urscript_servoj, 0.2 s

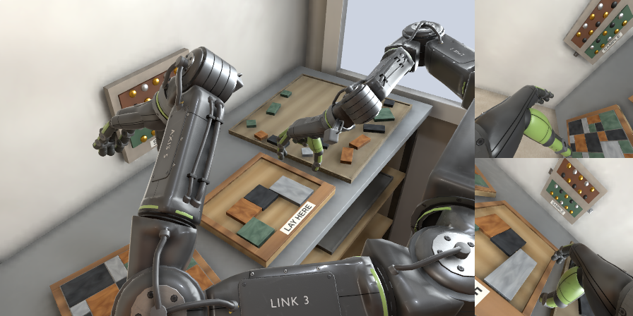R joints 88 46 -96 136 40 -83 89, 420 -118 65, 10 1 -99, 99 9 10, 71, tips 15 4 124, 24 90 126, 6 90 125, -10 41 66, -21 39 60. L joints 95 49 -64 112 55 -104 44, 513 259 275, 14 30 -94, -99 0 -15, 96, tips 15 12 123, 21 -106 124, 4 -106 125, -13 -107 122, -28 -104 102. Torso joints 368. Base. Camera 45 570 701, 50 -60 -63, -80 -60 -5
servoj([1.5333, 0.8103, -1.6842, 2.3656, 0.6984, -1.4455, 1.5546]) # right
rq_move(67) # right
set_thumb([0.015, 0.004, 0.124]) # right
set_index([0.024, 0.090, 0.126]) # right
set_middle([0.006, 0.090, 0.125]) # right
set_ring([-0.010, 0.041, 0.066]) # right
set_little([-0.021, 0.039, 0.060]) # right
servoj([1.6569, 0.8563, -1.1111, 1.9501, 0.9597, -1.8169, 0.7670]) # left
rq_move(0) # left
set_thumb([0.015, 0.012, 0.123]) # left
set_index([0.021, -0.106, 0.124]) # left
set_middle([0.004, -0.106, 0.125]) # left
set_ring([-0.013, -0.107, 0.122]) # left
set_little([-0.028, -0.104, 0.102]) # left
set_torso([0.368])
set_base([0.000, 0.000, 0.0000])

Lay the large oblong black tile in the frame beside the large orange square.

servoj([1.5525, 1.0294, -1.6851, 2.3439, 0.7712, -1.2595, 1.3421]) # right
rq_move(68) # right
set_index([0.024, 0.090, 0.125]) # right
set_base([0.000, 0.000, 0.0002])
